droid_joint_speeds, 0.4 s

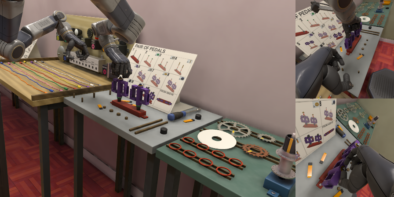R joints -24 62 -71 47 37 -114 145, 463 53 132, 1 0 -100, 17 -99 0, 7, tips 17 31 106, 19 62 108, 7 44 68, -10 41 60, -21 40 54. L joints 74 26 -49 93 68 -108 -38, 369 264 179, -32 -34 -88, -72 69 0, 14, tips 18 -27 106, 17 -67 108, 6 -44 74, -10 -40 66, -21 -39 60. Torso joints 693. Base. Camera -260 -757 390, 72 63 -30, 68 -73 9

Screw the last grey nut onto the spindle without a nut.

[0.69, -0.04, -0.72, 1.14, -0.35, 0.59, -1.17, 0.93, 0.000, 0.000, 0.000, 0.000, 0.000, 0.000, 0.000, -0.001, 0.008, 0.000, 0.002, 0.005, -0.001, -0.001, 0.005, 0.00, 0.00, 0.00, -0.01, 0.00, 0.00, 0.00, 0.86, 0.000, 0.000, 0.000, 0.000, 0.000, 0.000, 0.000, 0.000, 0.000, 0.000, 0.000, 0.000, 0.000, 0.000, 0.000, 0.000, 0.000, 0.000, 0.000]
